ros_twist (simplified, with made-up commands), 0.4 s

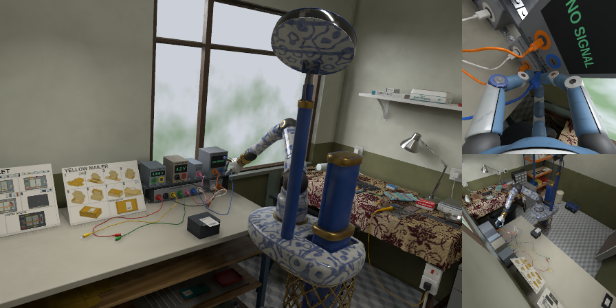R 723 -135 149, 75 6 -65, 36 -87 33, 13, tips 0 -18 145, 8 5 143, -15 9 145. Base. Camera -876 1141 818, 75 -61 -26, -61 -79 9

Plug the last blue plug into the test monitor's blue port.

twist: {linear: {x: 0.027, y: 0.006, z: -0.008}, angular: {x: 0.00, y: 0.01, z: 0.03}}
gripper: {position: 0.000}
thumb: {thumb_x: 0.000, thumb_y: 0.000, thumb_z: 0.000}
index: {index_x: 0.000, index_y: 0.000, index_z: 0.000}
middle: {middle_x: 0.000, middle_y: 0.000, middle_z: 0.000}
cmd_vel: {linear: {x: 0.000, y: 0.000}, angular: {z: 0.000}}
